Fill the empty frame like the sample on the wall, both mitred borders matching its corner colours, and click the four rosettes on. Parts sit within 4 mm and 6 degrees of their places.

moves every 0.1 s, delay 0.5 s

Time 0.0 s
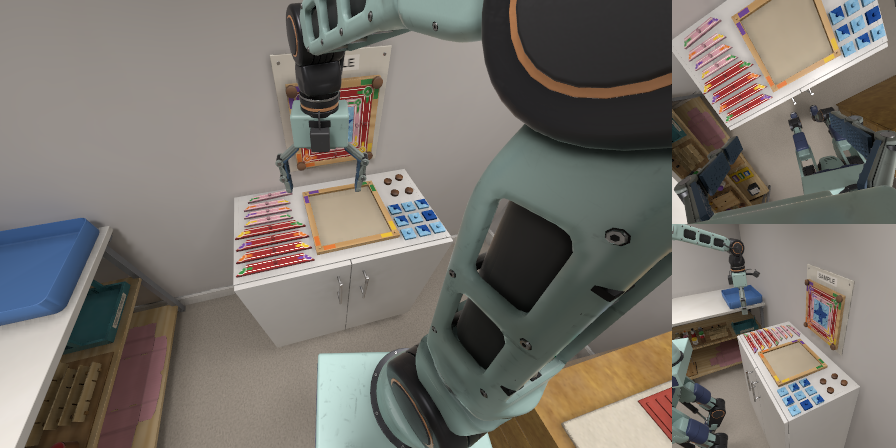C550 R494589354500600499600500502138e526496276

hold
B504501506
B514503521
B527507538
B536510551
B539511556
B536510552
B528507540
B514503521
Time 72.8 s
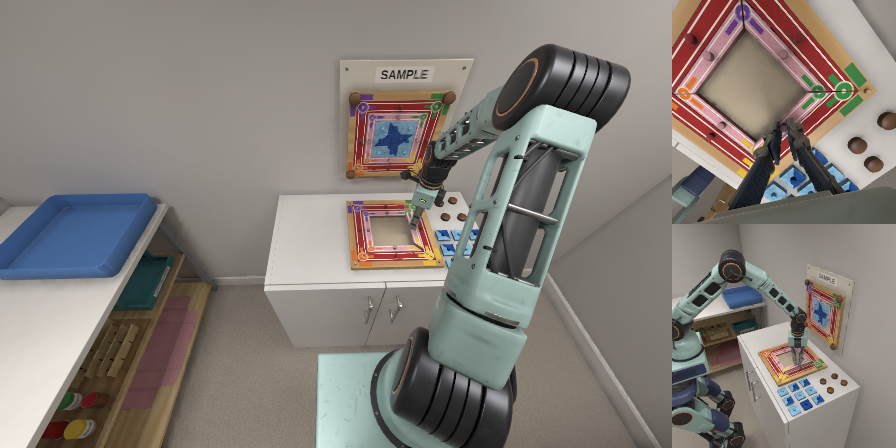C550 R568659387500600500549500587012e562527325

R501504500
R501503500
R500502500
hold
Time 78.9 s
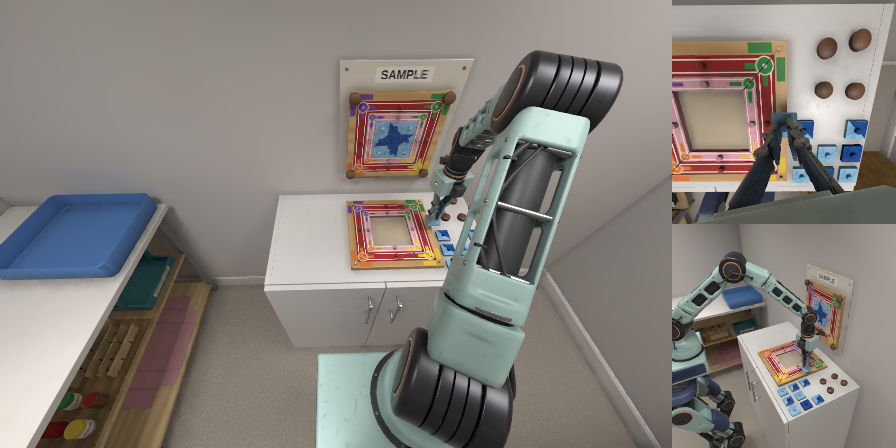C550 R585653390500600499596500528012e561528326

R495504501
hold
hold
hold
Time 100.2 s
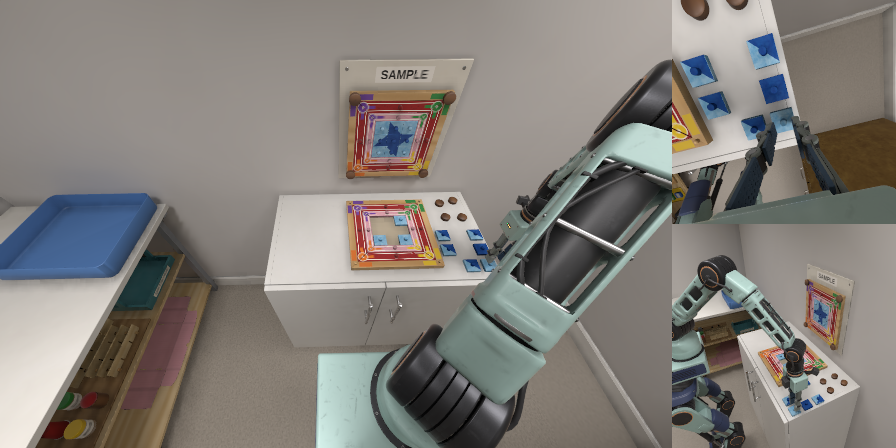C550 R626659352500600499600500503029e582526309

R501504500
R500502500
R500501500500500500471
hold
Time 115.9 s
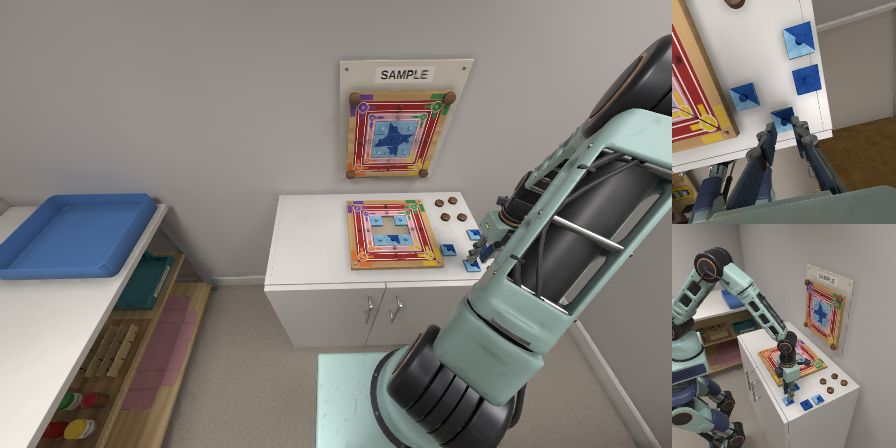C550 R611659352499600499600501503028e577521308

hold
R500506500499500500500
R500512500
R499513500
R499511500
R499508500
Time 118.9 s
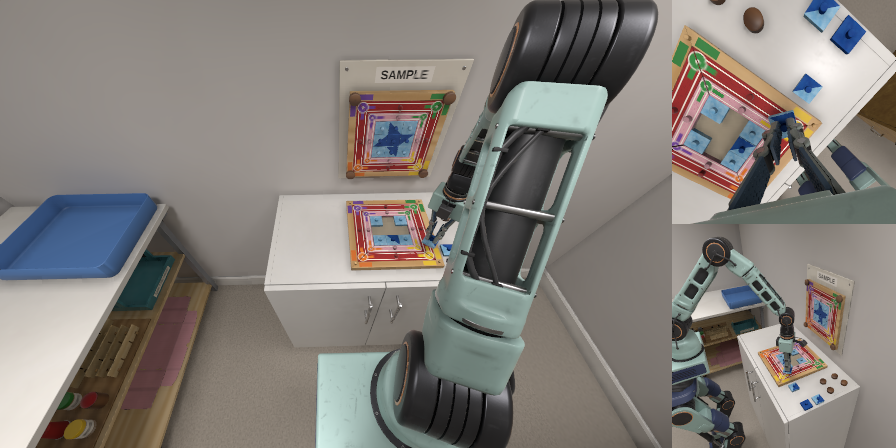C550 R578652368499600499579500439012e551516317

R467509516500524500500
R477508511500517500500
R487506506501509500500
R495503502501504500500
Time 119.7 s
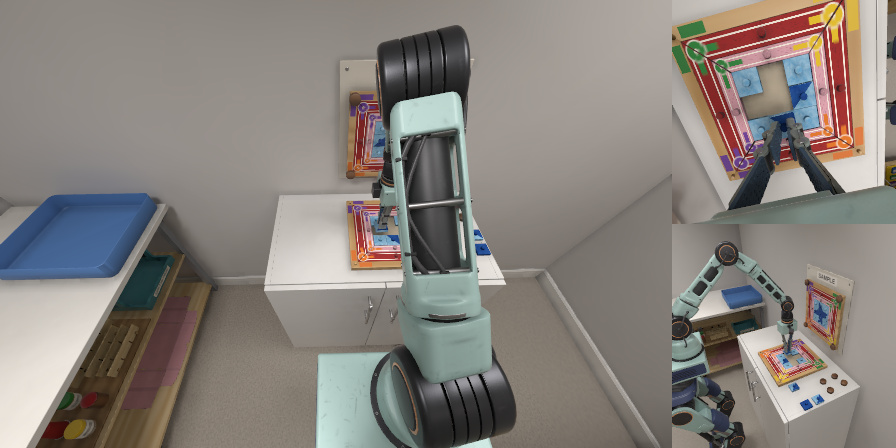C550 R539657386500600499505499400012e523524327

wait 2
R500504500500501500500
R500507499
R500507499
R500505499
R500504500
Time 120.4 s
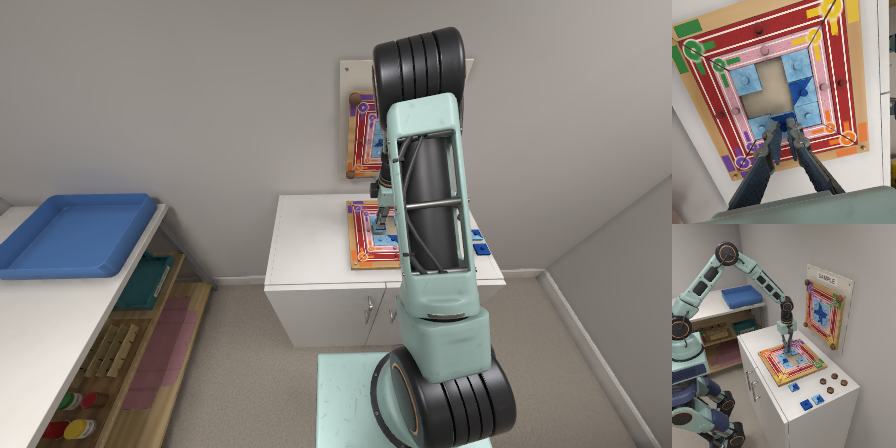C550 R539657387500600499503499400012e522524328

R500504500
R500504500
R500504500
R499504500
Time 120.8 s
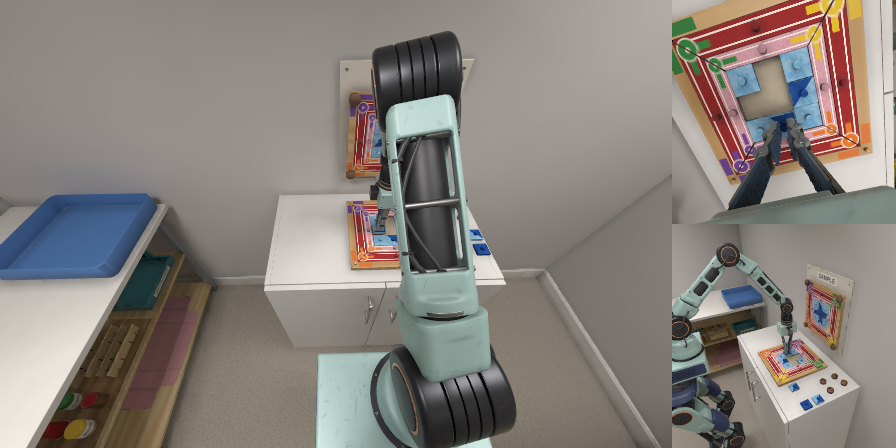C550 R539659386500600499502499400012e522525329

R498504500
R499503499
R500502499
R500501500
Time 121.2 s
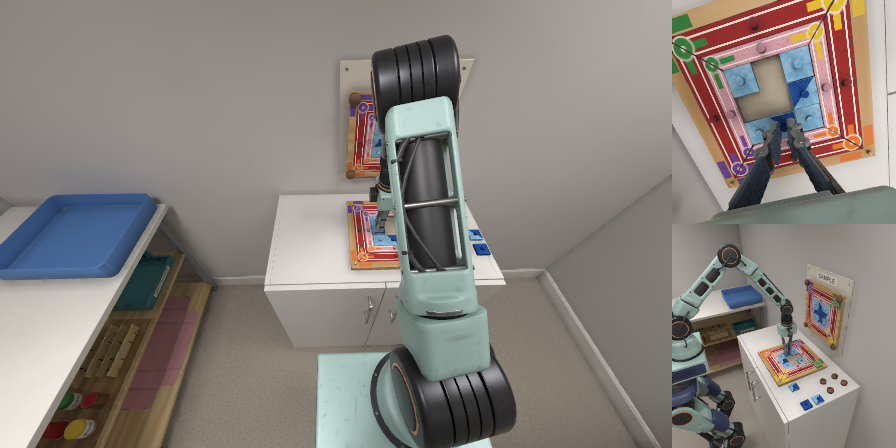C550 R539661386500600499502499400012e522526330

hold
hold
hold
hold
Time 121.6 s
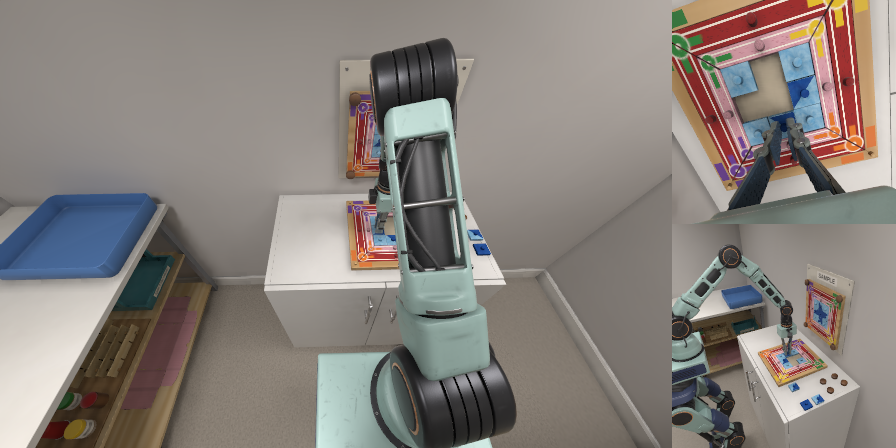C550 R538663386500600499502499400012e522527330

R500501500500500500510
hold
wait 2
R500495500
R500485500
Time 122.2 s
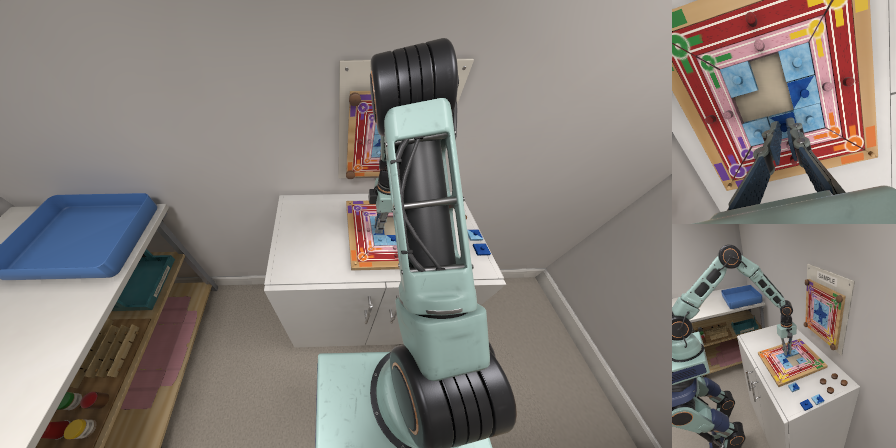C550 R538663386499600500502500400012e522527330

R507480498500499500506
R519484494500496500500
R532490490500493500500
R542492487500490500500
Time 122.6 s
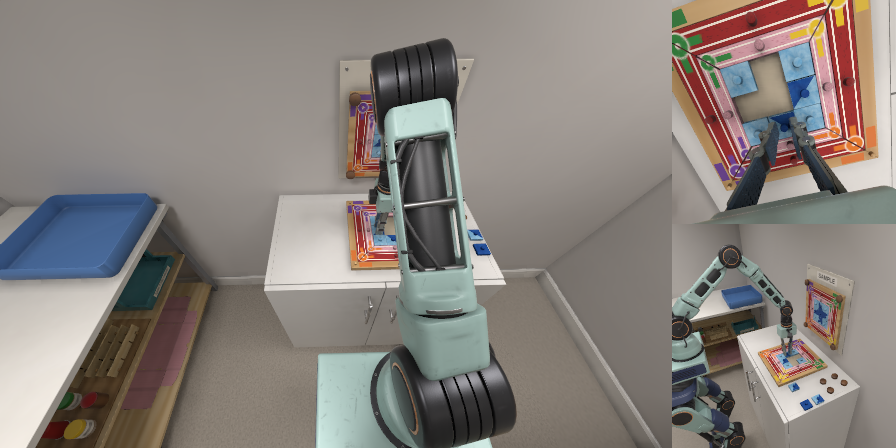C550 R538663386500600500502500400022e522527330

R547494485500488500500
R549497485499487500500
R548499485499488500500
R548500485500488500500
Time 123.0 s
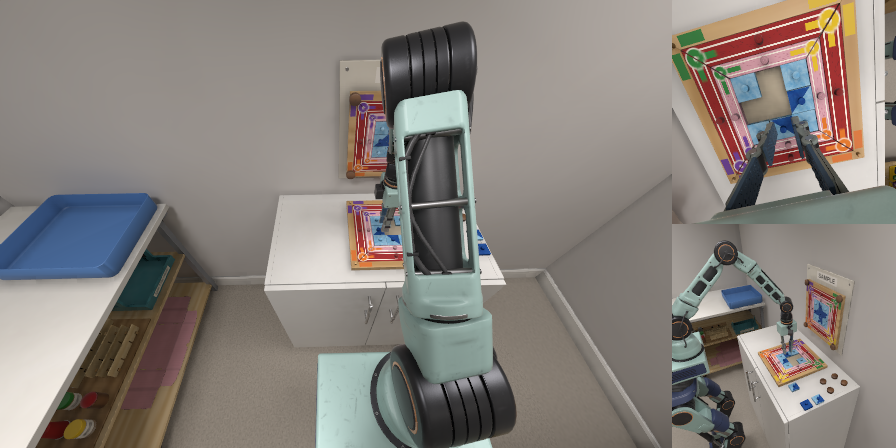C550 R544656384500600500506500400028e524523327

R548502484500487500500
R549503484499487500500
R545506486499488500500
R538509488500490500500
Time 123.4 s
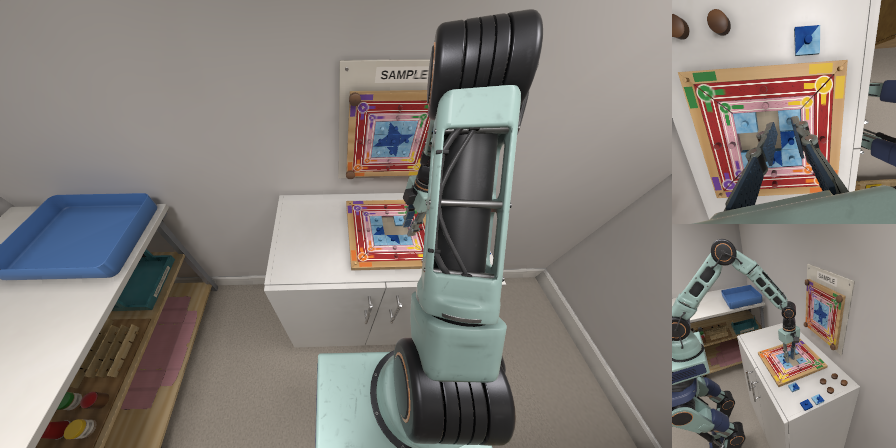C550 R564654378499600499524499403028e537520324

R528510491500492499500
R516508495500495499500
R507504498
R503502499
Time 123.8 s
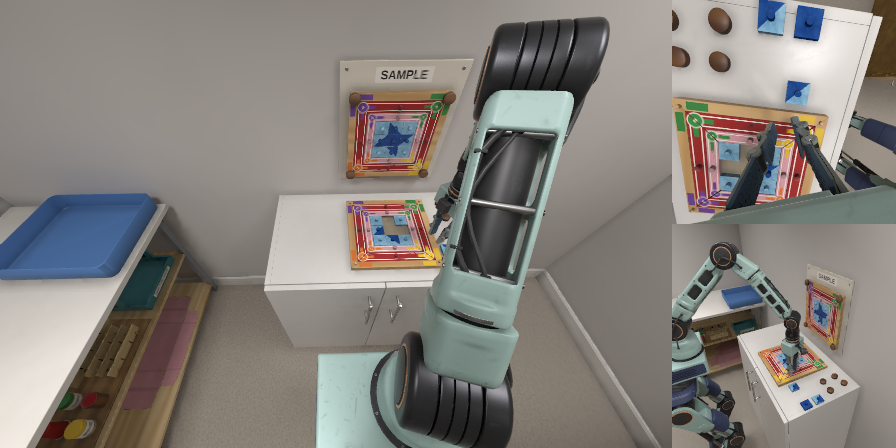C550 R586655371499600498542499409028e550520322

R501501499500500500500
R500500500
hold
hold
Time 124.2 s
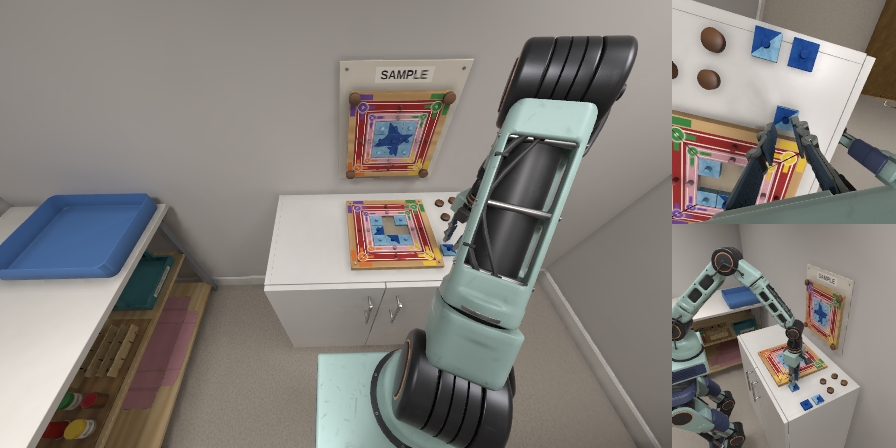C550 R596658367499600498552499414028e559523322

hold
hold
R499506500
R499512499501500500500
R500514499
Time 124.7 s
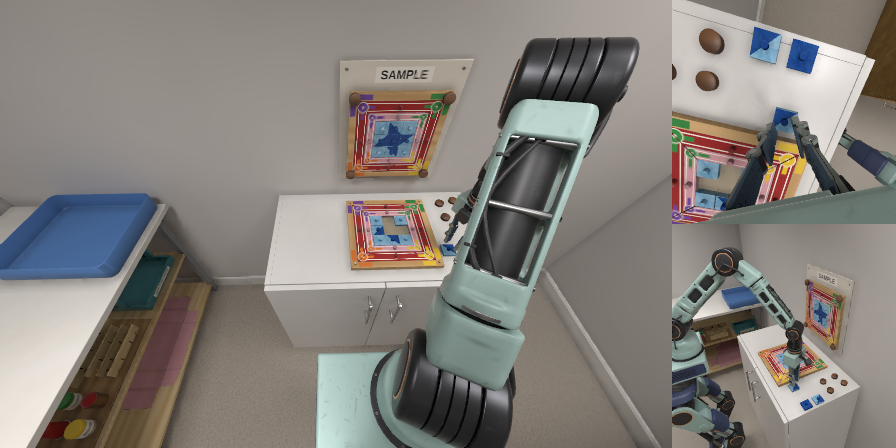C550 R596659367499600499552499414028e560524322

R500511500
R499507500
R500504500
hold
R500501500500500500472
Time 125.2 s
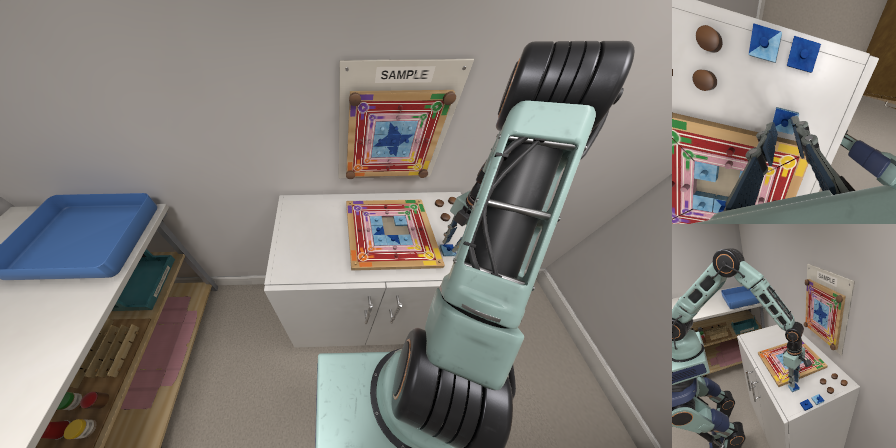C550 R596661367499600499552500414028e560525323

hold
hold
hold
hold
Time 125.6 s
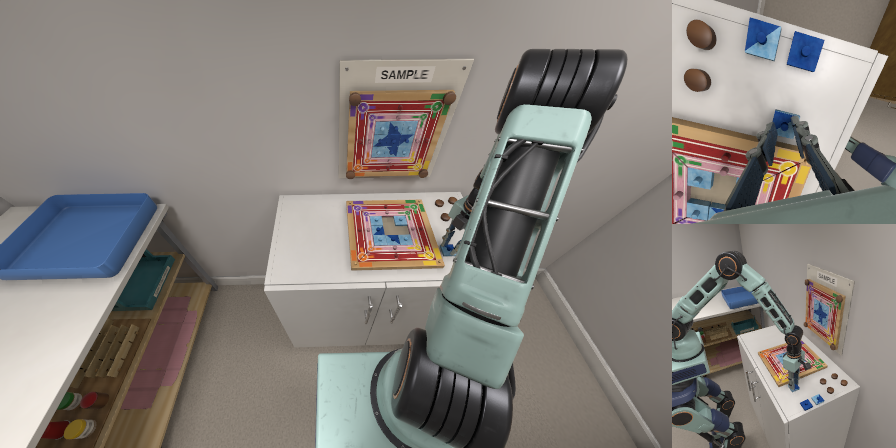C550 R596665367499600499552500414028e562527324

hold
R500498500
R500487500
R499477501500499500500
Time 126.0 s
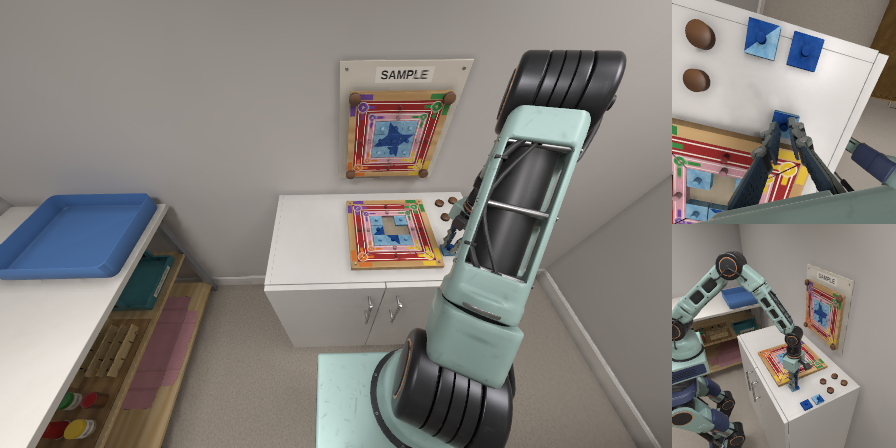C550 R596665367499600499552500414013e562527325

R493476503500494500500
R487482507500487500500
R481488511500478500500
R476493513499472500500
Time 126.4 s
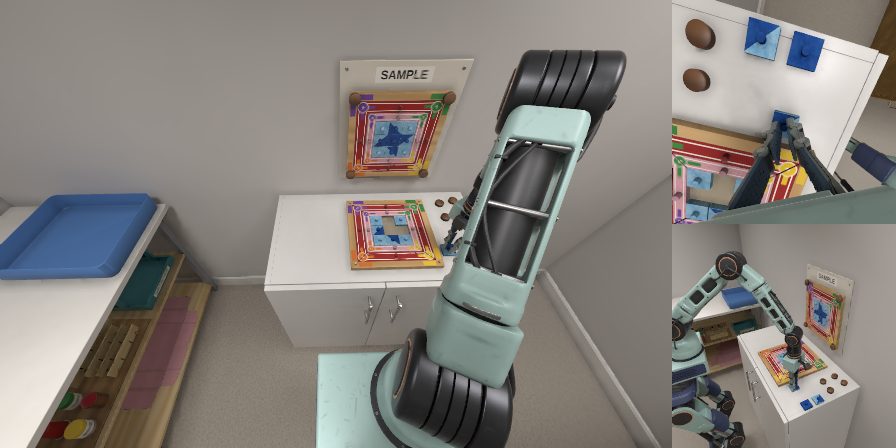C550 R596665367499600499552500414012e561527324

R475496514500469500500
R474498515500468500500
R475499514500469501500
R475500514500469501500
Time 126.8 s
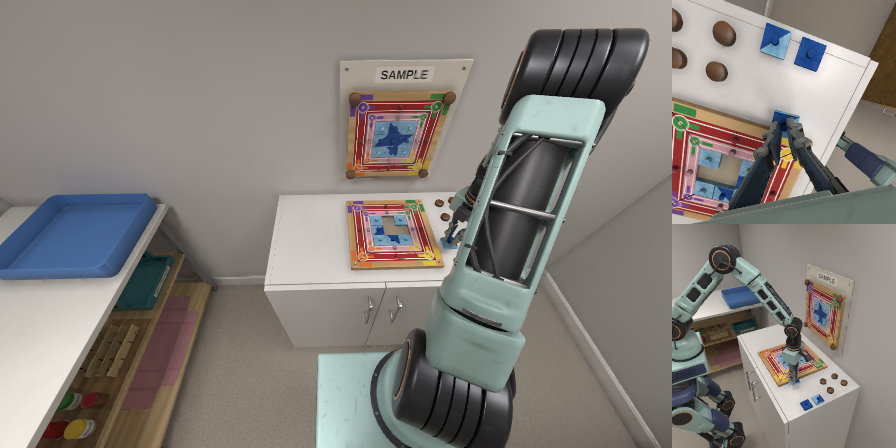C550 R593655369499600500560500420012e558521320

R475501514500468500500
R474501514501469500500
R474501514501469500500
R476502514500469500500
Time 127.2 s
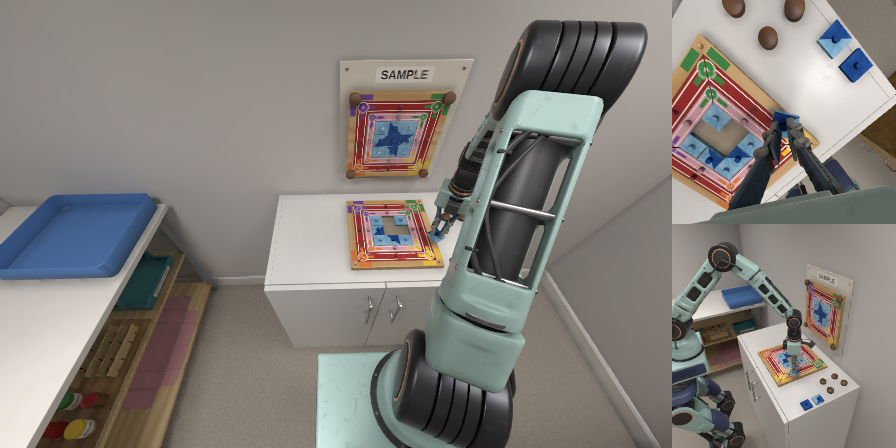C550 R582653375500600499589500455012e556520320

R479506512500472501500
R482508510500476501500
R489507506500484500500
R493506503500491500500
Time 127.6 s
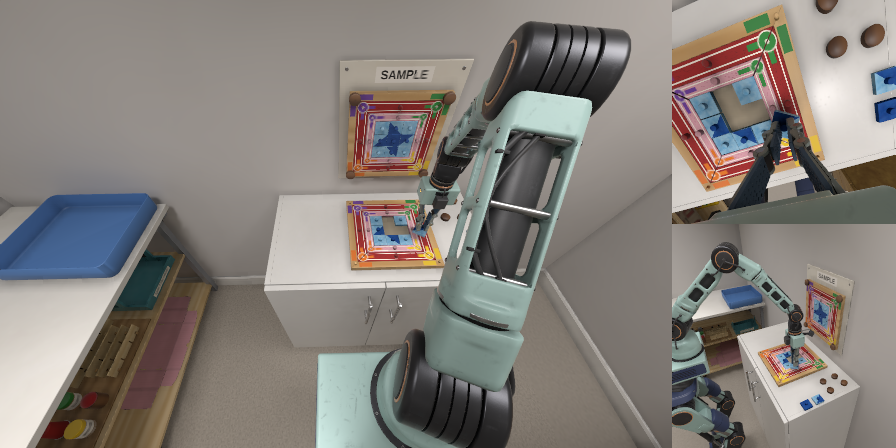C550 R571654381500600499600500502012e554521322

hold
R499501500501499500500
R500500500
hold
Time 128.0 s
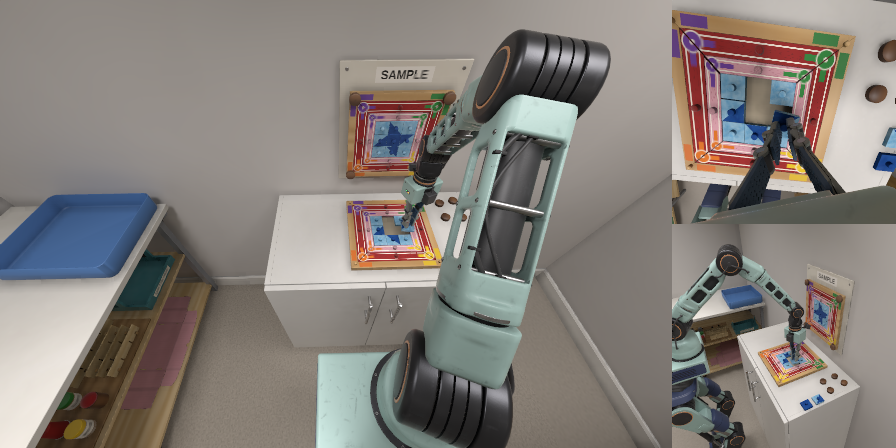C550 R562656386499600499590501544012e554524325

hold
hold
hold
R499504500499499500500
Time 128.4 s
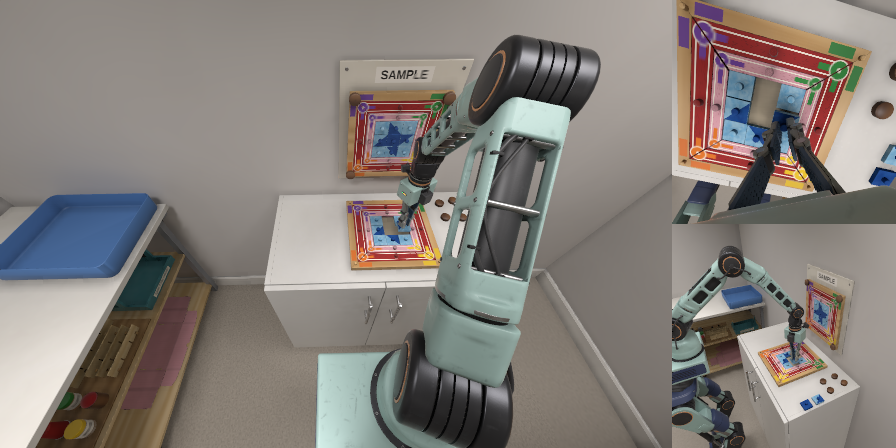C550 R560657387500600499586501551012e554525326

R499507499
R500508499499499499500
R500506499
R500505500
R500505500
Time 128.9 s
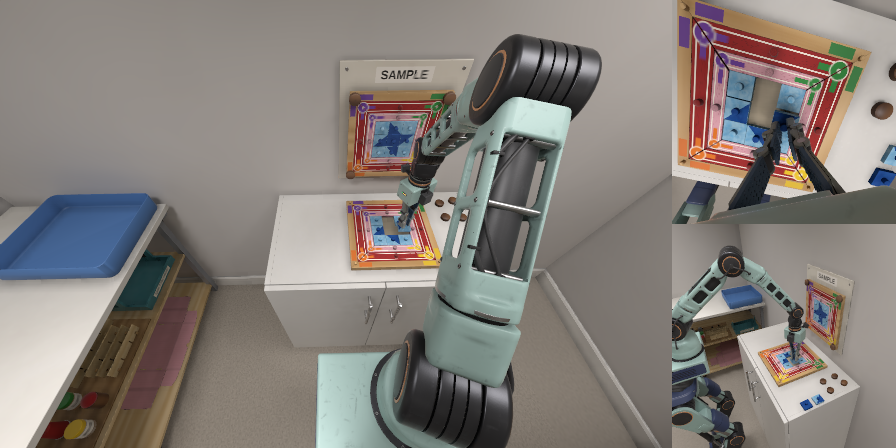C550 R560657387500600499586501552012e554525326

R501505500
R502505500
R502504500
hold
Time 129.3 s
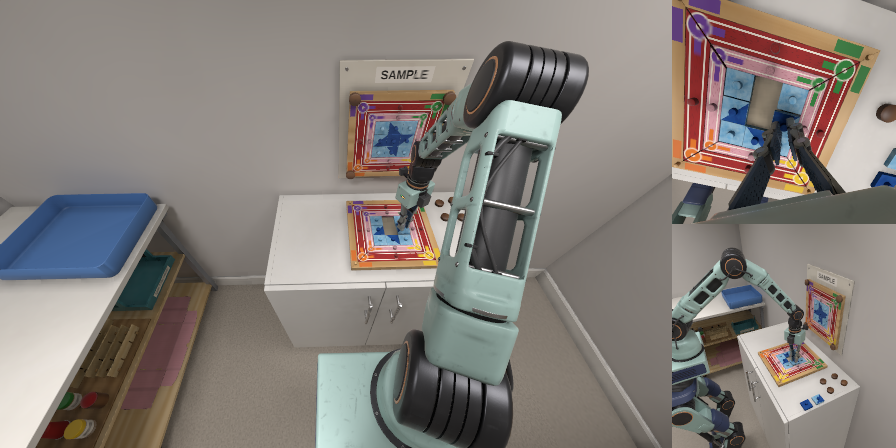C550 R560661387501600498585501553012e554527328

hold
hold
hold
hold
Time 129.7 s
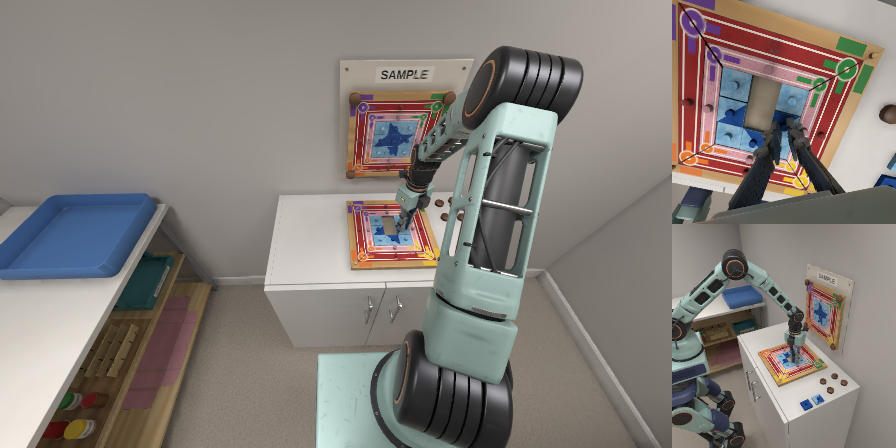C550 R560662387501600498585501553012e554528329

hold
R500501500500500500510
R500501500500500500509
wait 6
R501494500
R501484500
R507481499500500500507
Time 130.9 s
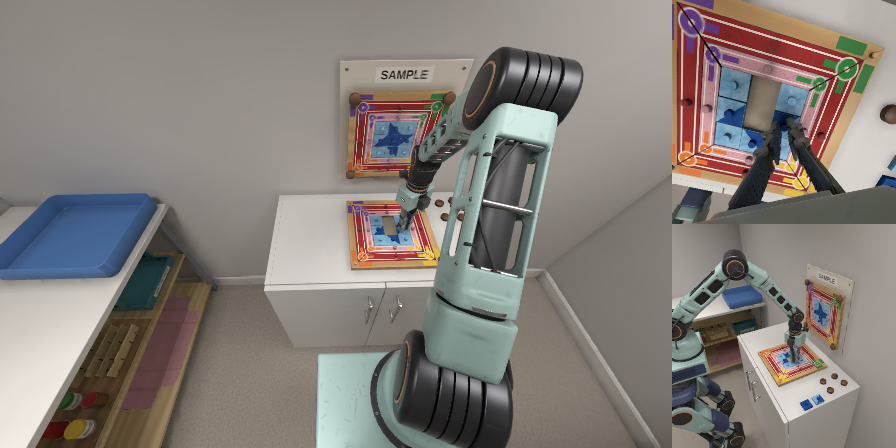C550 R560663387500600498585501553015e554529329

R520485499
R535490499
R547493498
R552495497
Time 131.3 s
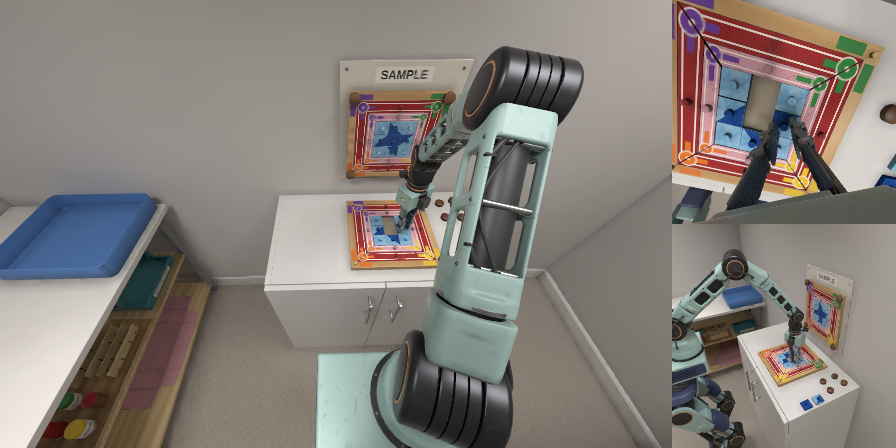C550 R560663387500600498585501553021e554528328

R554497497
R553499497501500500500
R553500498501501500500
R554501497
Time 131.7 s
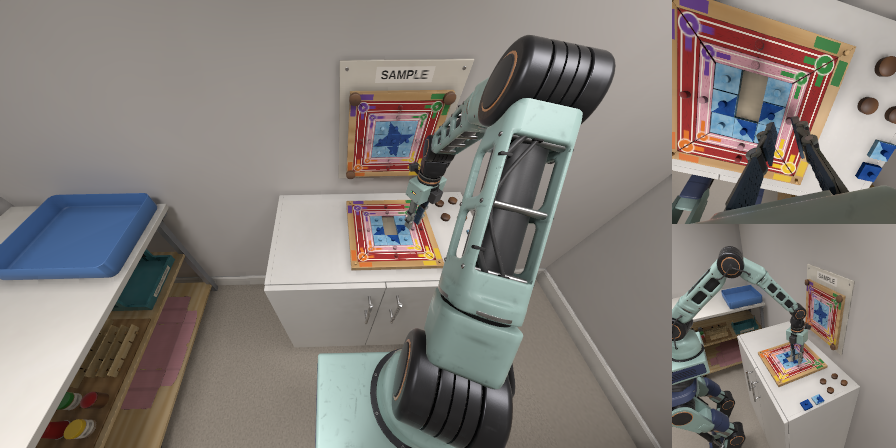C550 R569655386501600498585501553028e558525324

R554503498500500500500
R549506498
R541510498
R530511498
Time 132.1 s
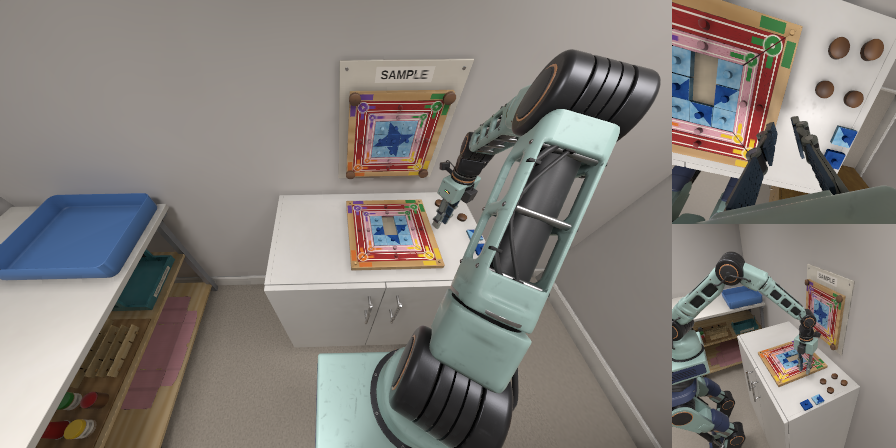C550 R592654385500600498585501553028e569528322

R519508499
R509504500
R503502500
hold
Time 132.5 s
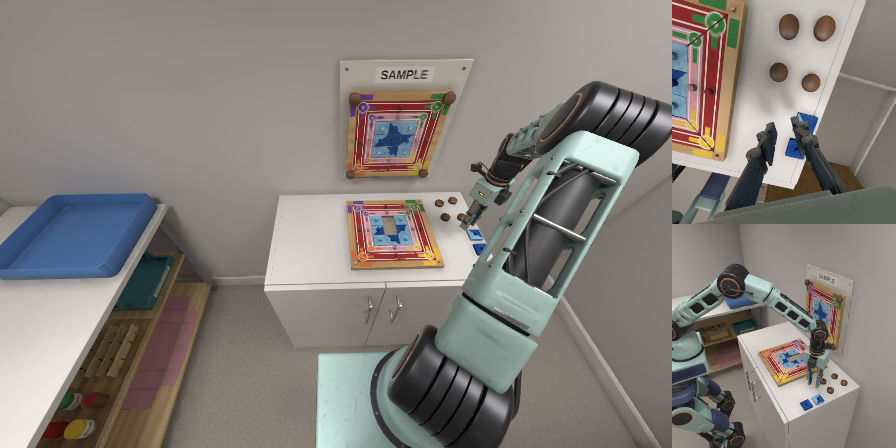C550 R613655384499600498585502552028e581537321

hold
hold
hold
hold
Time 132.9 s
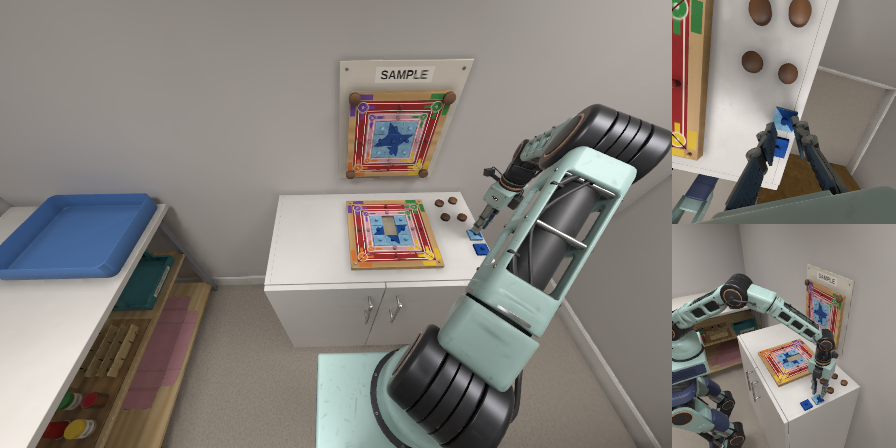C550 R625659383499600498585502552028e586542321

hold
R499506500
R499512500
R499514500
R500511500
R500507500
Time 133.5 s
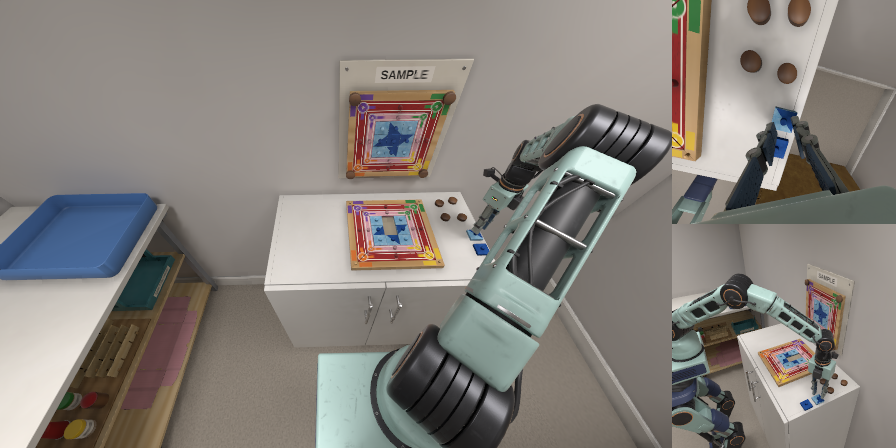C550 R625659383499600498585501552028e586542321

R500504500
R500502500
R500501500501501500472
hold
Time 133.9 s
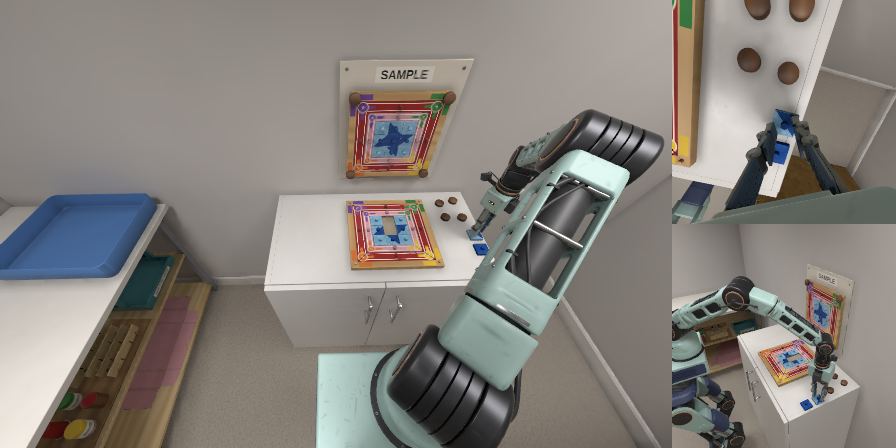C550 R624663383499600498585501552028e586544322

R500500500500500500500
hold
hold
hold
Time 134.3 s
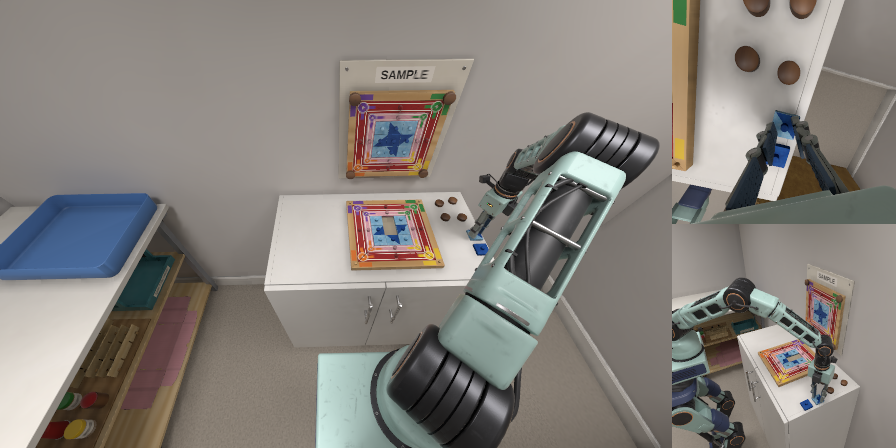C550 R624665383499600499585501552028e586546323

R500498500
R500488500
R499477500500501500500
R493476501500506500500
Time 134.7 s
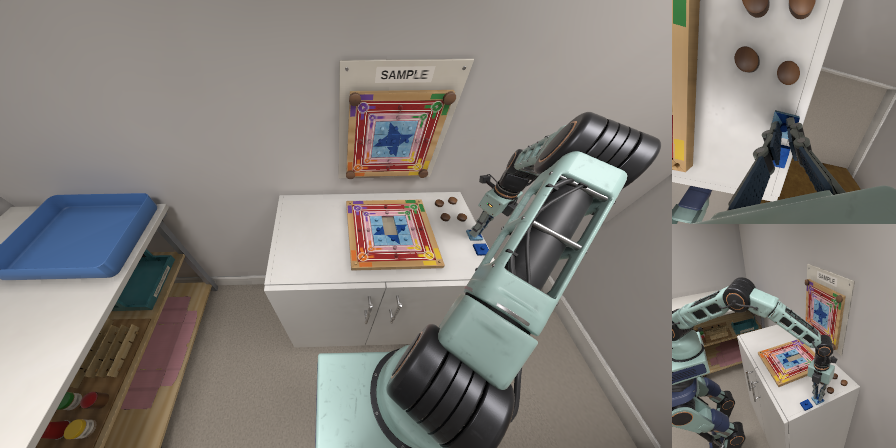C550 R624665383499600499586501552012e586545322

R485482502500513500500
R479488504500522500500
R475492505499529501500
R473495505499533501500
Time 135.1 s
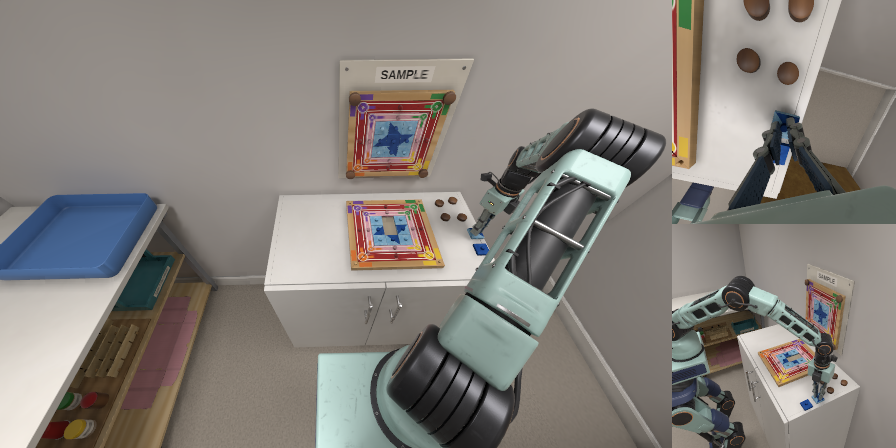C550 R624662383500600499586501551012e586544322

R472497505500533500500
R472498505500533500500
R473498505500532500500
R473498505500532500500
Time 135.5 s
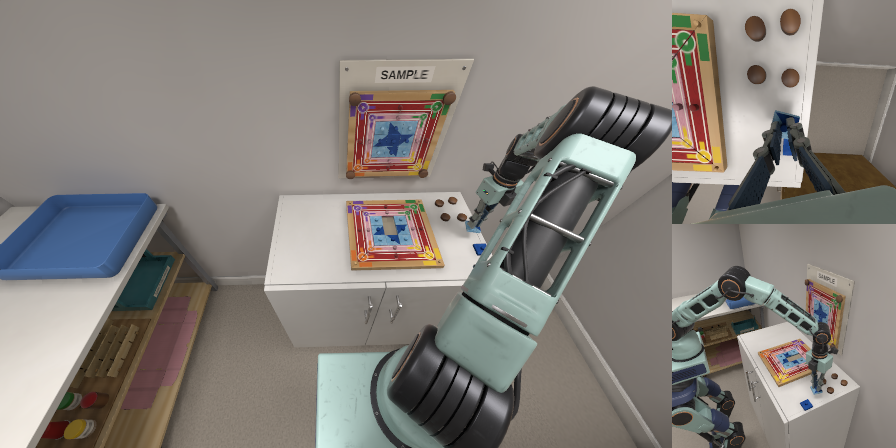C550 R617654385500600500596500528012e581537321

R473499505500533500500
R473499505500533500500
R472499505500533500500
R473499505500532500500
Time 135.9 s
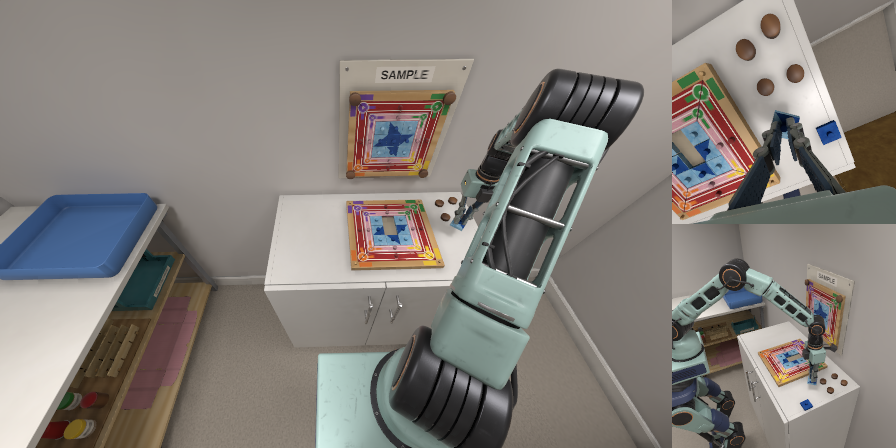C550 R607653387499600500599501484012e571533325

R473500505500533500500
R472501505500533500500
R473500505500532500500
R473501505499533500500
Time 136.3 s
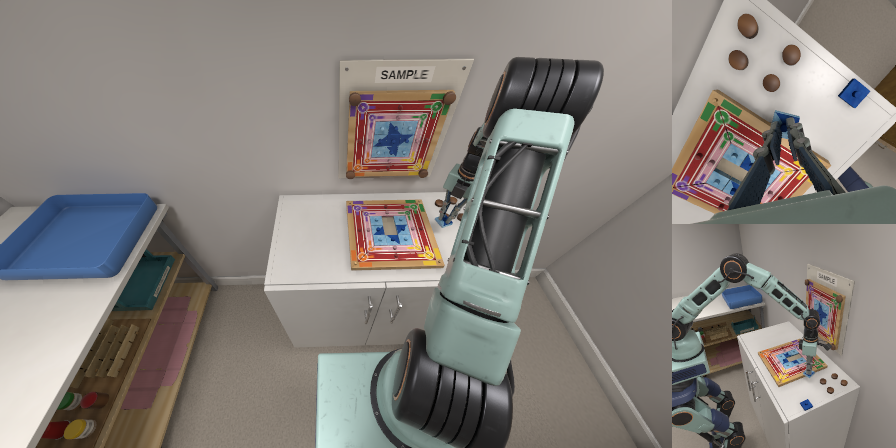C550 R593652389500600500574500433012e560530327

R472501505499533500500
R472502505500533500500
R473502505500532500500
R473502505500533500500
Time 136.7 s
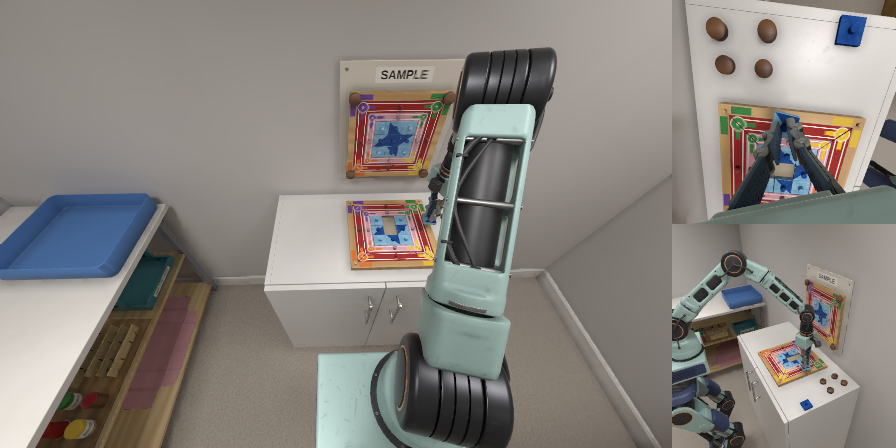C550 R581652391500600500533500406012e549528330

R473502505500533500500
R472502505500532500500
R473503505500532501500
R477505504500530501500
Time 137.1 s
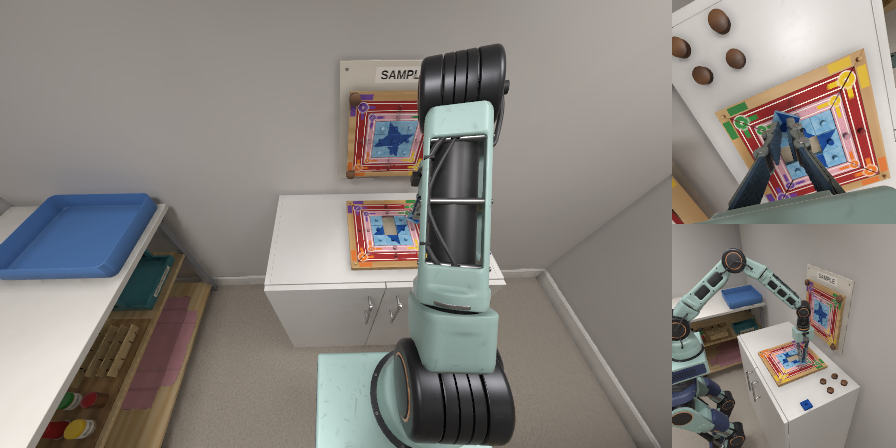C550 R569653394500600500483500402012e538529332

R482507503500525500500
R488508502500517500500
R493506502500509500500
R497503501500504500500
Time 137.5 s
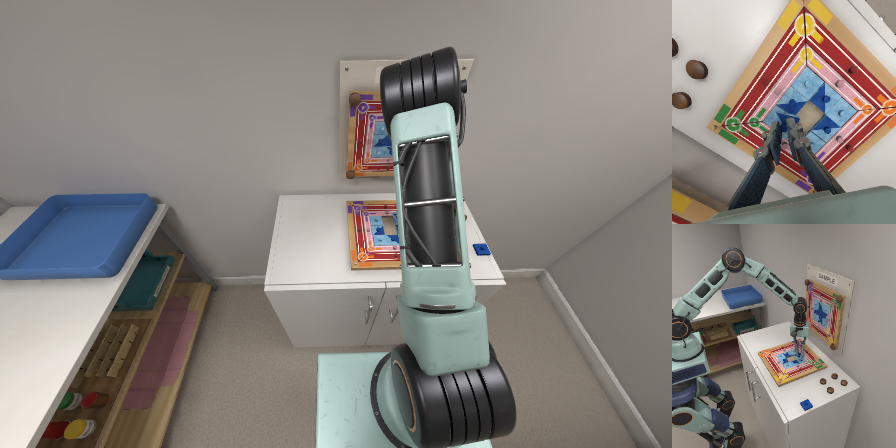C550 R557654396500600499437500422012e527531333

hold
hold
hold
hold
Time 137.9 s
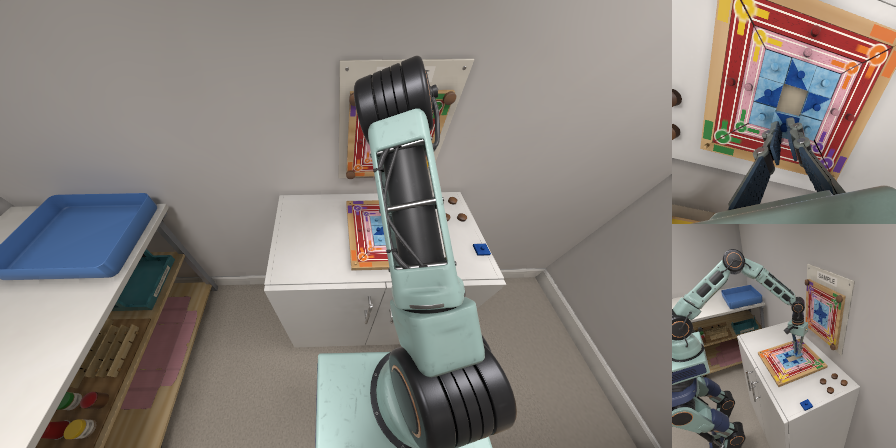C550 R550656397500600499416499445012e520534335

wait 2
R500504499
R500507498501501500500
R500508499
R500506500
R500505500
R500505500
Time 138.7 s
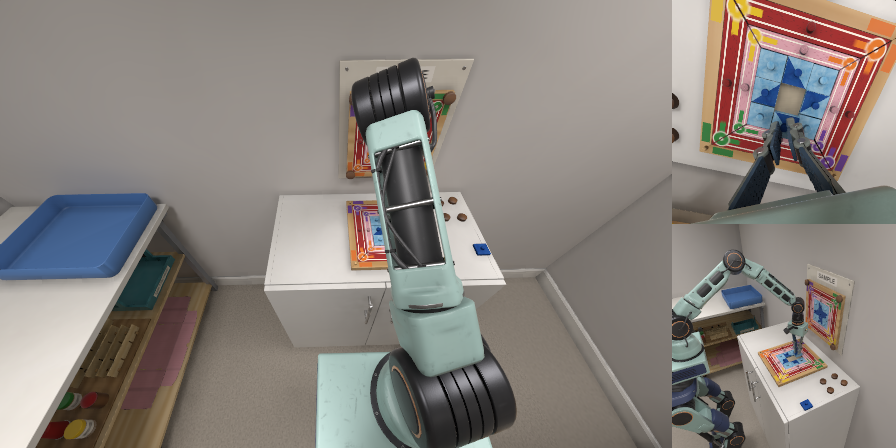C550 R549657397500600499415499448012e519534335

R500505501
R500505502
R500504501
hold
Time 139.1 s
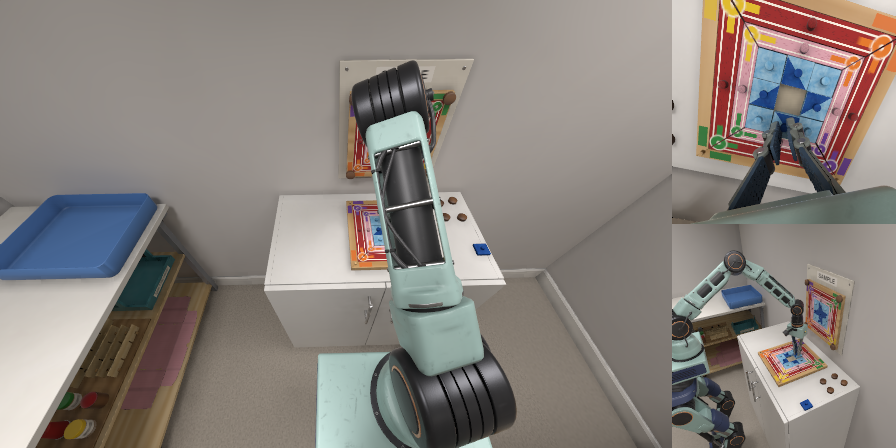C550 R549660397500600500414500449012e519535336

R499501500
hold
hold
hold
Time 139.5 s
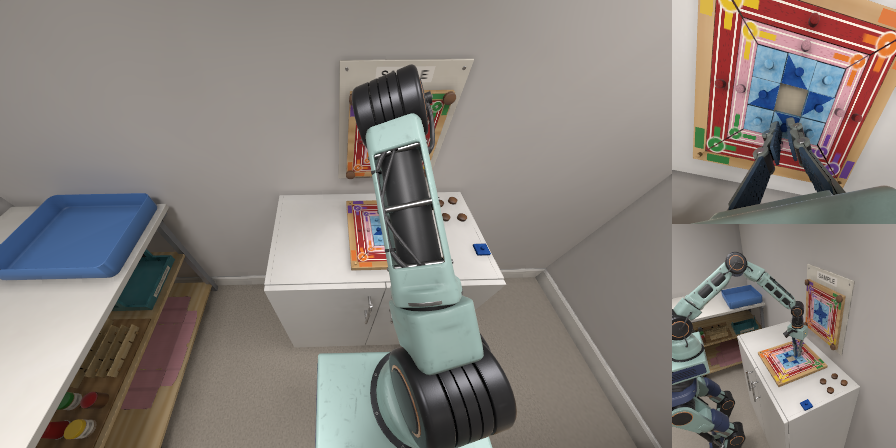C550 R549662397500600500414500449012e519537337

hold
R500501500500500500510
R500501500500500500509
hold
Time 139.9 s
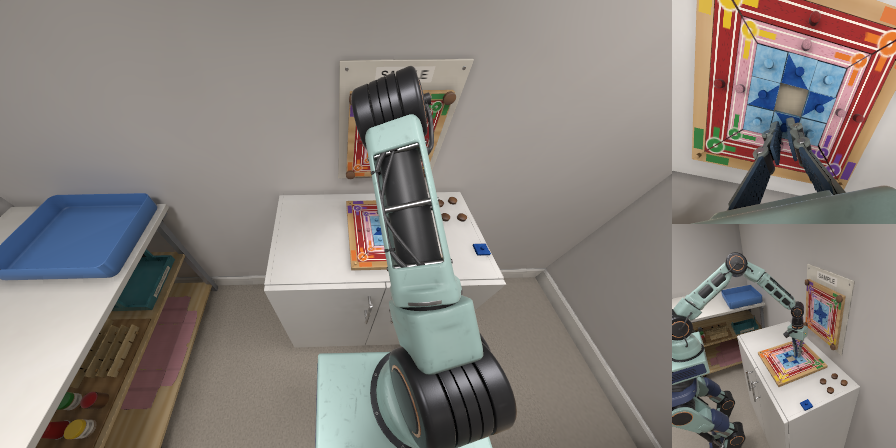C550 R549663398500600500414500449012e519537337

hold
R500495500
R500484500
R508480497500499500507
R521484492
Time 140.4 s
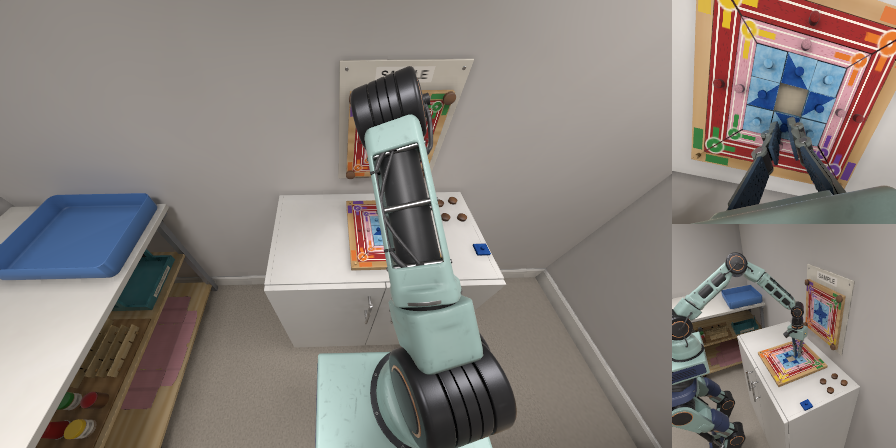C550 R549663397500600500414500449019e519537337

R536490487500497500500
R547492483500495501500
R552494480499495501500
R554495480499495500500
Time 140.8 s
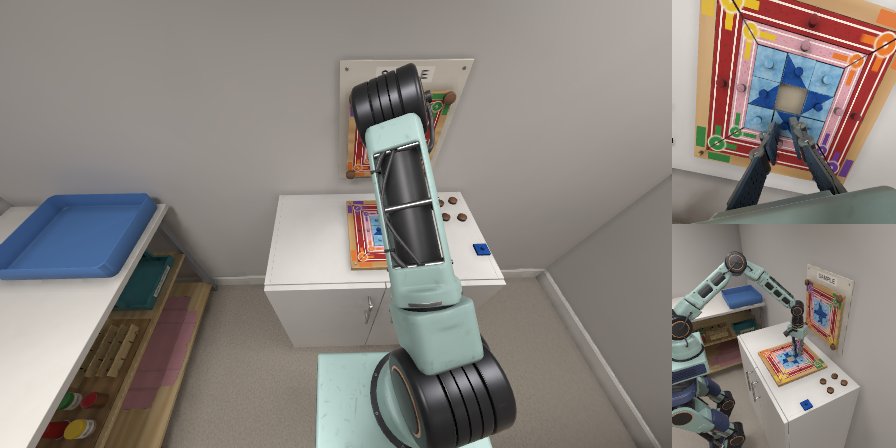C550 R549660397500600500414500449021e519535336

R554497479500495499500
R554499479500494500500
R553500479499494500500
R553502480499495500500
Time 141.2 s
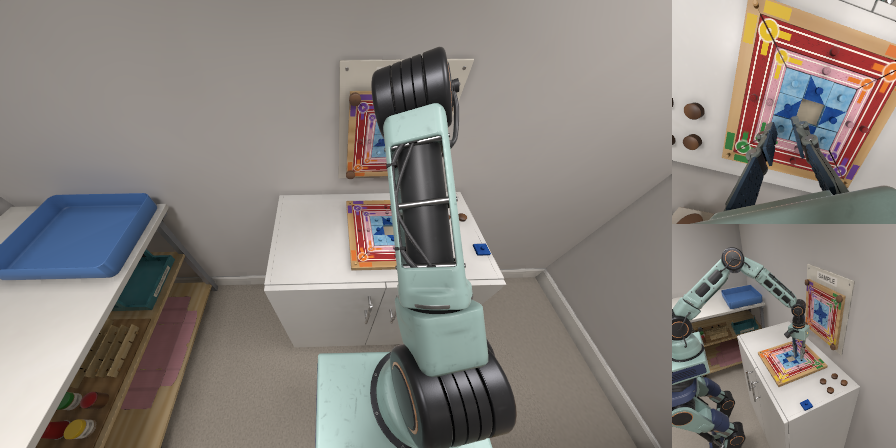C550 R563655392500600500417500445028e527530333

R553503480500495500500
R555504479500495499500
R549506481500495499500
R540510484500495500500
